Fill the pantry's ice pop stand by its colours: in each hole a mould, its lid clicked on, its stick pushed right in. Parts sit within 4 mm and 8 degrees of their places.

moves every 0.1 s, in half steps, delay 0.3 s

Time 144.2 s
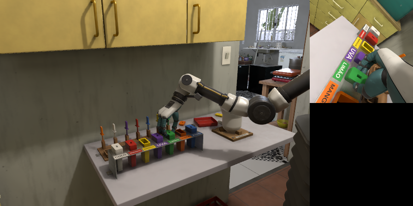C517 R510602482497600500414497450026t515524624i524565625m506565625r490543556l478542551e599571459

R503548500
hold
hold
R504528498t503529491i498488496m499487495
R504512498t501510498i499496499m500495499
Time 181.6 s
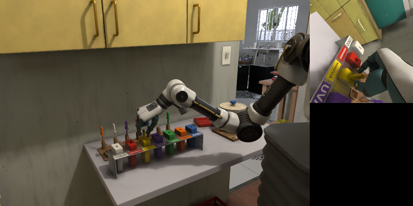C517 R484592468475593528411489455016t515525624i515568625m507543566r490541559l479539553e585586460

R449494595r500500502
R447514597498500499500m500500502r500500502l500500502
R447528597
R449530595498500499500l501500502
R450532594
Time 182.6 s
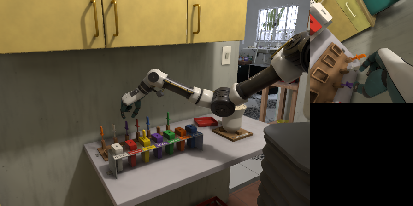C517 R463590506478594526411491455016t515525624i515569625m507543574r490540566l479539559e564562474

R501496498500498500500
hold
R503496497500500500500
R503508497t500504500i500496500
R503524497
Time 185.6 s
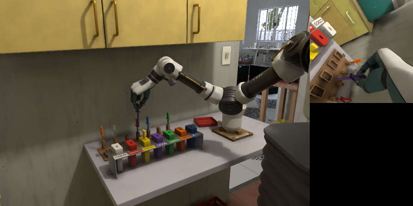C517 R481574492477594527412492454000t515537624i516555625m507543565r491541558l479540552e583569483

R555504444
R535502464m500501499r500501499
R515502482
hold
hold
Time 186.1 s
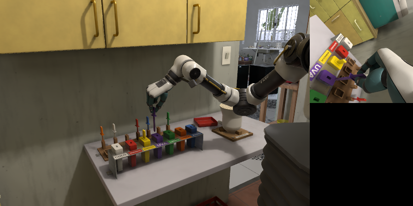C517 R497574476478594527412493453000t515537624i516555625m507544563r490542557l478541551e595571486

hold
hold
hold
R500498497500500503500
R498502496499502504500
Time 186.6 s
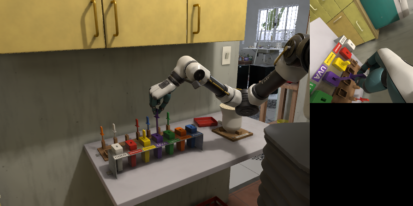C517 R498574474479594527412493453000t515537624i516555625m507545563r490542556l478541551e596571486

R500508497
R500514497
R500524497
R500530497
R500522497
Rt504512495r500501500
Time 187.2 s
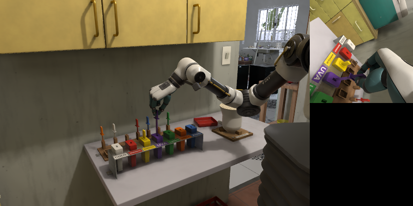C517 R498577474477594526412491454000t515537624i516555625m507545563r490542556l478541551e598573485

hold
hold
hold
R500514500500504497500
R500526500500506497500
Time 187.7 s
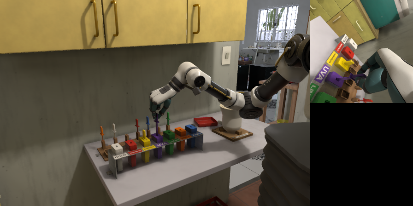C517 R498580474476594526412491454000t515538623i516555625m507545563r490543556l478541551e599574484

R497540500500508500500
R497548500500508500500
R497554500
R500556500500504497500
R500556500
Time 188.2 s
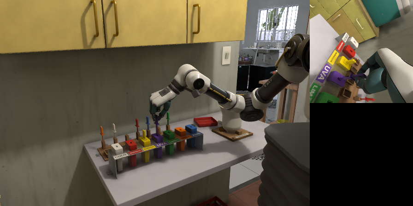C517 R498584475477594527410490457000t515538623i516555625m507545563r490543556l478541551e599578480

R500550500
R500542500
R501532498
R501522498
hold
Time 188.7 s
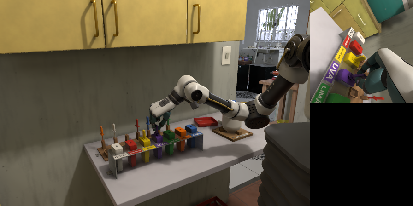C517 R497595475478594527409491459000t515538623i516555625m507545563r490543556l478541551e602582474

hold
R499512502t502506499i501494498
R499506502t500500501i500499500
R499502502t500498500i500502500
R499496502t500496500i499504500
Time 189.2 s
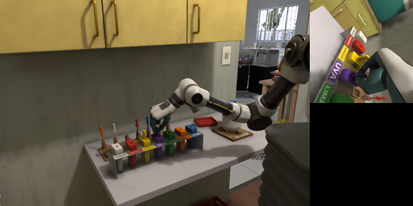C517 R498596474477593528409490459000t514538623i516554625m507545563r490543556l478541551e602583474

R500478500t500490500i499512500m500500502r500499502l500499501
R500458500t501489501i499513500m500498506r500500504l501497503
R494432508t501494501i500508500m500499504r500499504l500498505
R485420524m499499506r500497504
R469432552501498498500m499500506r500498504l500500502
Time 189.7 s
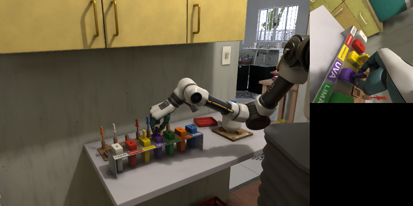C517 R498594475479594527409491460009t514530624i515563625m507545564r490542557l478541552e601581476

R456462578501496498500m500500502r500499505l501500502
R446494593501496498500t500499500i499500500m500500502
R443514596501496498500m500500502l500500502
R444526594l500500502
R446530593503496500500m500500502
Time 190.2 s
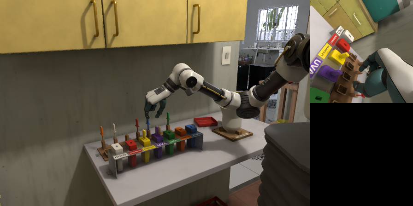C517 R491582486479594528410492458015t515526624i516568625m506544571r490540565l479539557e593570486

R447532591503496500500
R452530585503496500500
R461524569
R473518548
R487508525
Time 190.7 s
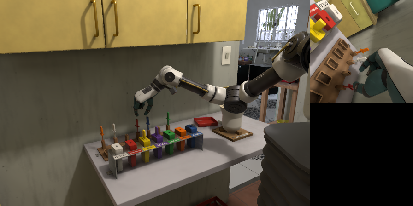C517 R478588509480594527411494455016t515525624i515569625m506543574r490540566l479539559e579565484

hold
R501496498
hold
hold
R504516498500498500500t500505500i500495500
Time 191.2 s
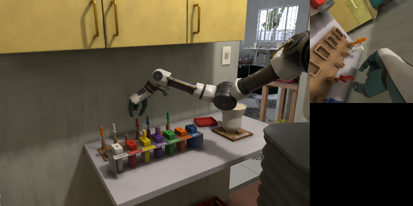C517 R473592518480594528411494455016t515525624i515569625m506543574r490540566l479539559e573562483

R504536498
R506548500500498500500t500505500i500495500
R503540497t500505500i501495500
R503526497t500504500i501495500
R503512497t500505500i501495500
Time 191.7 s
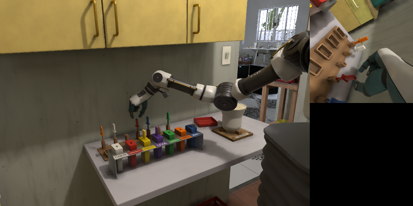C517 R473597518480594528411494454010t515529624i515565625m506543574r490540566l479539559e573564482

Rt500505500i500495500
Rt500505500i500495500
Rt500503500i501495500
Rt500502499i500497499
Rt501507497i501494497m500500499r500500499
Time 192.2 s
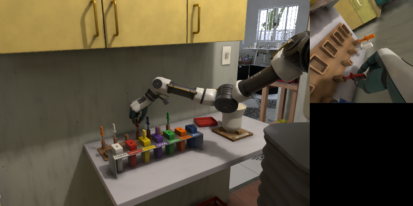C517 R473602519479594528412494454000t515536625i516557626m506543574r490540566l479539559e573564481

R501492498t501513496i502489496m500500497r500500497l501501498
R503476497t501515495i502486495
R503454497i502486495m500500497r500500497l501500497
R503424497m500500497r500500497l500500498
R501402493t502514495m500500497r500500497l500500498
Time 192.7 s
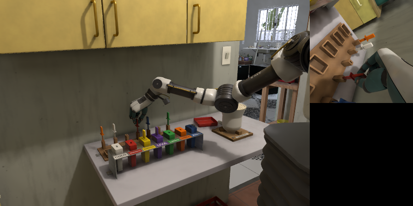C517 R473602519479594528412494454000t515538624i516555625m506543572r490540564l479539558e573564481

R500400469m500500497r500500497l500500498
R500414438
R500440403m500500497r500501497l500501498
R499458387
R499470377500502500500m500500497l500501498
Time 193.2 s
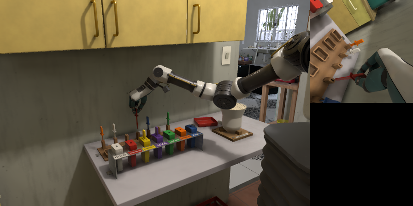C517 R473583516479594528412494454000t515538624i516555625m506543568r490540560l479540554e572561483

R498474375r499501499
R500480375499502502500
R499484377499502502500m500501498r500501499l500501499
R499492377
R498496384498502499500
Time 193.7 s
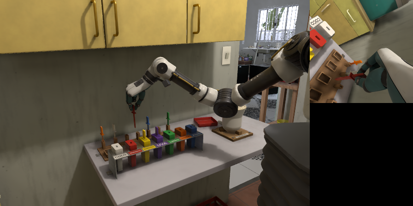C517 R472575489479594528411494454000t515538624i516555625m507544564r490541557l478541552e569571470

R500500403r499501499
R499502429500502500500
R501502462
hold
hold
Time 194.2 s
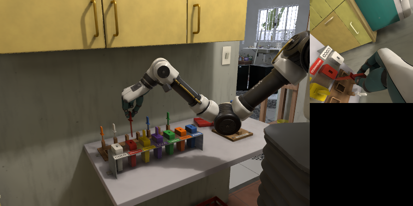C517 R472574462479594528410493456000t515538624i516555625m507545563r490542556l478542551e563578447

hold
hold
R503496497499498504500
R504498495498496506500
R504506498
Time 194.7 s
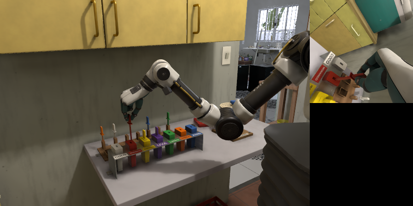C517 R472575460479594528410493456000t515538624i516555625m507545563r489543556l478542551e563578445

R503514500500498503500
R503524500
R503530497
R503520497
R501512498
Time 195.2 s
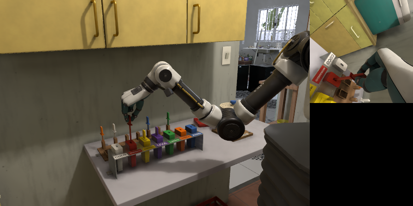C517 R472577460476593527411490455000t515538624i516555625m507545563r489543556l478542551e566580446

hold
hold
hold
R501512498
R501522498
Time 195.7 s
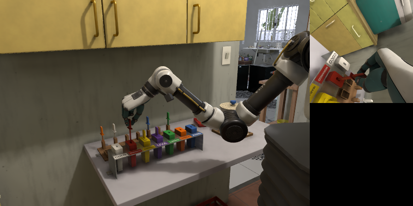C517 R472580459476593527411490455000t515538624i516555626m507545563r489543556l478542551e567581446

R503536500
R503544500
R503552500
R501554498
R501552498
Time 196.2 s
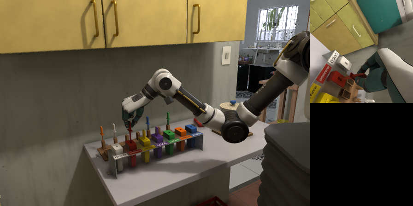C517 R472584460476593527411490455000t515538624i516555626m507545563r489543556l478542551e570582446

R501546498
R501538498
R501528498
R503518497t503513495
hold
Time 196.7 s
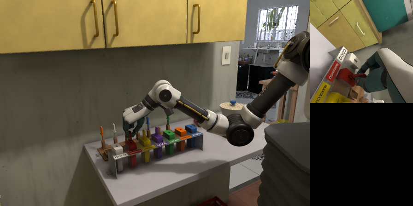C517 R471595460476593527411490455000t515538624i516555626m507545563r489543556l478542551e573585445

hold
R501510498t503510497i502489496
R501506498t501503499i501496499
R501502498t500499500i500501500
R501498498t500497500i500503500
R501482498t500495500i499505500
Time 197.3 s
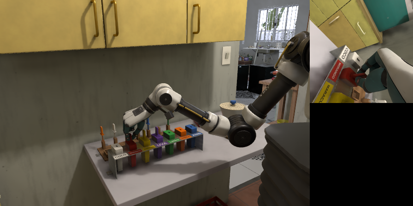C517 R471596460475593527411489455000t514538624i516556626m507545563r489543556l478542551e574585445

R500462500t501487500i499513499m500499505r500500503l500498504
R495432509t501490501i499511500m500499504r500499503l500499503
R488418524i499506500m500499508r500498507l501498505
R471430554503500500500t500499500i500501500r500499503l501500503
R456460578506500500500m500501504r500500502l500500503
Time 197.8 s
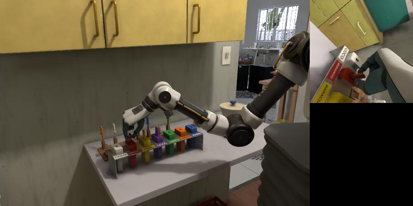C517 R471592460476593527411490455011t515529624i515565625m507544565r490542557l478541553e571584446

R447494594507500501500m500500502r500500502l500500502
R447512597507500501500m500500502
R447526597507500501500r500500502l501500501
R447530594507500501500m499500502r500500502l501500501
R448530590507500501500
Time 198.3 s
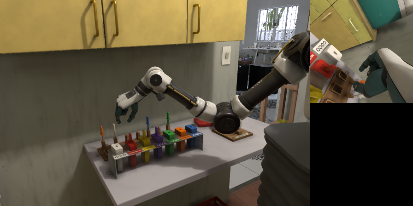C517 R462583476476592530411492454015t515526624i515569625m507543572r490541563l478540558e562572457

R452528585
R461522569506500502500r500499501l500499501
R473516551
R487508525
hold
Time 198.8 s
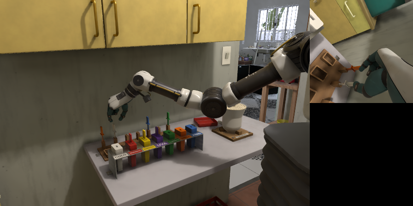C517 R449591500477591534411495454015t515526624i515569625m506543574r490540565l479539559e551557462

hold
R503496497
hold
hold
R503514497500504500500t500504500i500496500
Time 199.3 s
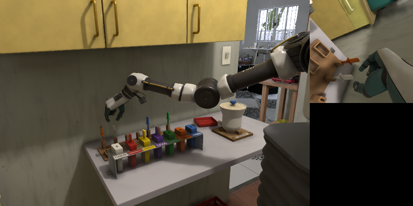C517 R447592504476591535411494454015t515526624i515569625m506543574r490540566l478539560e549553462

R504532495501506498500
R505544497501506498500t500504500i500496500
R504536498t500504500i500495500
R504526498
R503512497t500503500i500495500
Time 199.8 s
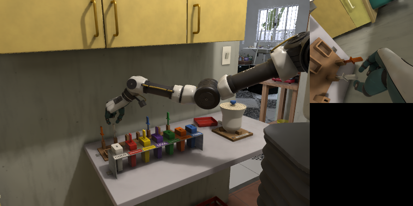C517 R447598503478591536410495456010t515530624i516565625m506543574r490540566l478539560e548554461

Rt500503500i500495500
Rt500504500i501495500
Rt500504500i501495500
Rt500504500i501495500
Rt500499500i500495500
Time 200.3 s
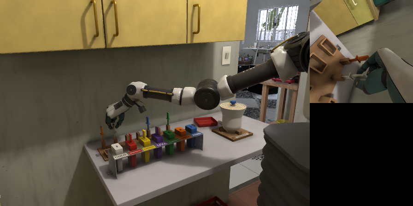C517 R447602504478590536410495457001t515535624i516558626m506543574r490540566l478539560e548554460

R504492498t500504499i500495498m500500499
R504480498t501510496i501490495m501500497r500501498l501501498
R504460498t501517494i502488494r500500497
R503430497m500500497r500500497l501501497
R505408494t501514495m500500497r500500497
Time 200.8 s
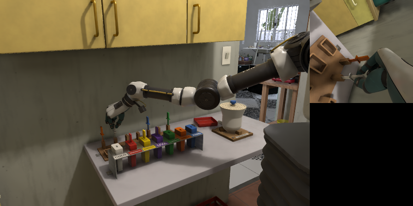C517 R447600504478590536410495457000t515536624i516554625m506543572r490540565l479539559e548554461

R508400478t502513496i502487495m500500497r500500497l501500498
R513410456m500500497r500500497l500500498
R519434425
R524452403500498500500m500500497r500501497l500500498
R527468390499498502500
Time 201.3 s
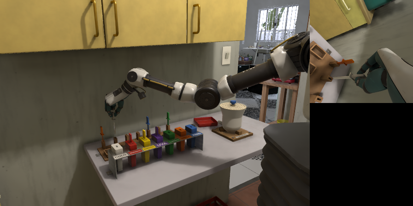C517 R448582500478590536410495457000t515537624i516554625m506543568r490540561l479540555e549555461

R527472387499496502500m500500497r500501498l500501498
R528480385
R528484385499496502500
R527492387m500501498r500501499l500501498
R525498396
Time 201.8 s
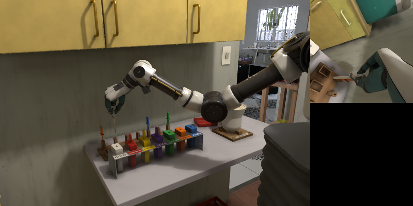C517 R453574476476590536411494455000t515537624i516555625m506544564r490541557l478541553e553566451

R521502413498498499500
R516502440m500501500r500501499
R510502466
hold
hold
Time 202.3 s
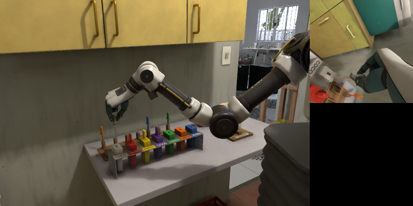C517 R458574454475590534412493454000t515537624i516555625m507545563r490542556l478542551e555573435

hold
R501496498500504503500
R500498497500506506500
R501504496
R503512497
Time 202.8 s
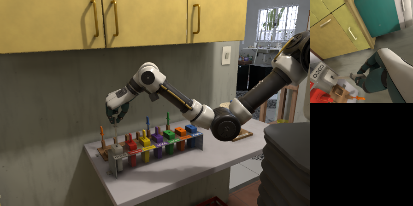C517 R459575452475590534411493454000t515537624i516555625m507545563r490543556l478542551e555573433

R503524497500502500500
R501530498
R501522498
hold
hold
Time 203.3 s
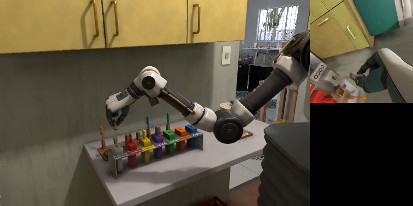C517 R458578452474590535410491457000t514538624i516555625m507545563r490543556l478542551e558575432

hold
hold
R503514497
R503524497
R503540497501502498500
R503548500501504498500
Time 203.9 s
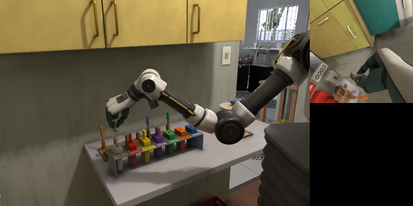C517 R458580452474590535410491457000t514538624i516555625m507545563r490543556l478542551e558576432

R503556500
R503556500t504513496
R501556498498500499500
R503550497
R504542498
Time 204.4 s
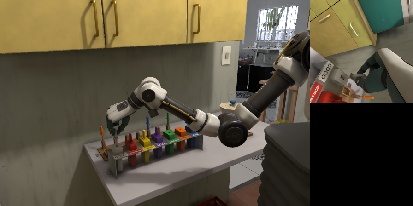C517 R458589452474590536410491458000t514538624i516555625m507545563r490543556l478542551e561579431

R504534498
hold
hold
hold
R500512500t504509497i502490497
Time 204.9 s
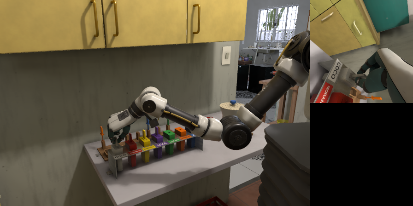C517 R458596452474590536410490459000t514538624i516555625m507545563r490543556l478542551e564581431

R501508498t501503499i500497499
R501504498t500499500i500501500
R501498498t500497500i500503500
R500484500t500495500i499505500
R501464498t501488500i499513499m500498503r500500503l500499504
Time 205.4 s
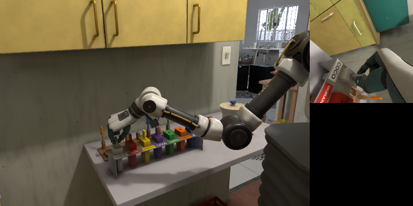C517 R458596452474590536409491459000t514537624i516556626m507545563r490543556l478542551e564581431

R501438490500496500500t501491501i499511500m500499504r500499504l500499503
R500422479500492500500i500506500m500500505r500498507l501498505
R492426460501482498500m500500504r500499504l501499502
R488442443501472498500m500498505r499501503l500500502
R482468428501466498500m500498504r500500502l500500502
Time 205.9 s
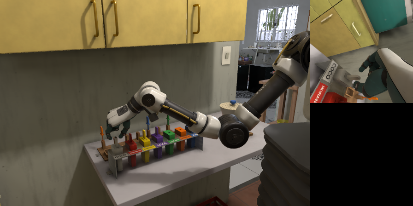C517 R458587451474590535410491456016t514526625i515568625m507544567r490541560l478540554e560578431

R482486422500466500500m500499503r500500502
R484498432500472500500l500500502
R488500448500480500500m500501502r500499501
R495498472r500499501l501500501
R499500486500496500500r500499501
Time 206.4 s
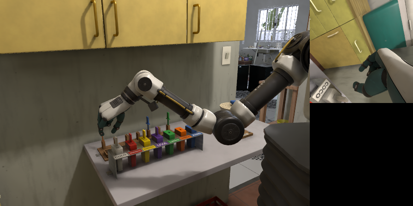C517 R454580435467590528424492436015t515525625i515568625m507542573r490541564l478540558e555573425

Rl501500501
Rl500499501
hold
hold
hold
B503503495
